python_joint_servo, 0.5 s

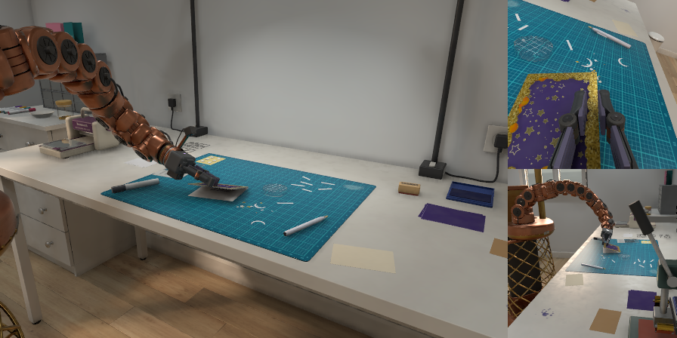R joints -47 26 -11 15 -60 28 -59, 580 350 802, 71 -62 -33, -55 -78 30, 13. Torso joints 567. Camera 486 -606 1157, 20 92 -32, 98 -21 0
arm.servo_j([-0.816, 0.451, -0.195, 0.262, -1.039, 0.494, -1.024])
arm.gripper.move(0.013)
torso.move(0.567)

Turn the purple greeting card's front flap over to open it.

arm.servo_j([-0.813, 0.471, -0.226, 0.252, -1.173, 0.543, -1.378])
arm.gripper.move(0.008)
